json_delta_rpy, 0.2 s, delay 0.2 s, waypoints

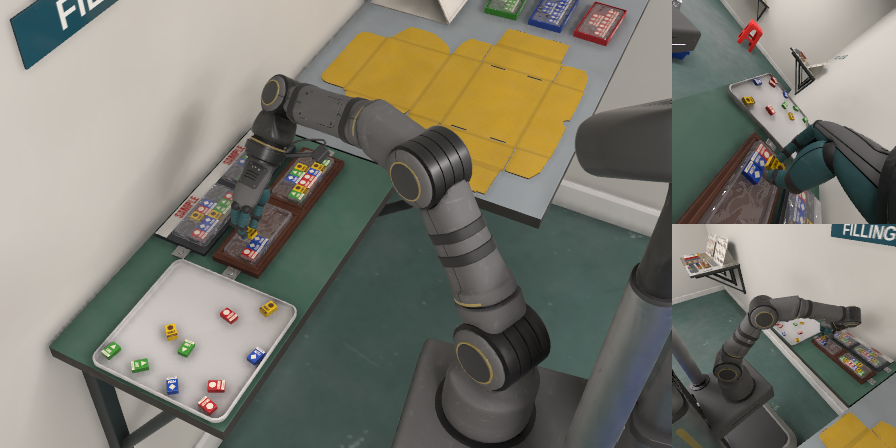R 483 -129 850, 8 9 -99, 22 97 10, 5, tips 13 27 104, 13 52 105, 6 37 56. Base. Camera 72 717 1829, 21 -66 -72, -95 -31 1

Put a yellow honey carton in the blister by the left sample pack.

{"arm": {"position": {"x": -19.1, "y": -26.9, "z": -7.3}, "rotation": {"roll": 5.9, "pitch": -5.5, "yaw": 3.6}, "grip": 0.00, "thumb": {"thumb_x": 0.0, "thumb_y": 5.8, "thumb_z": -1.0}, "index": {"index_x": 0.5, "index_y": -5.3, "index_z": -0.9}, "middle": {"middle_x": -0.1, "middle_y": -1.0, "middle_z": 1.2}}, "base": {"forward": 0.2, "left": 0.1, "turn_left": 0.0}}
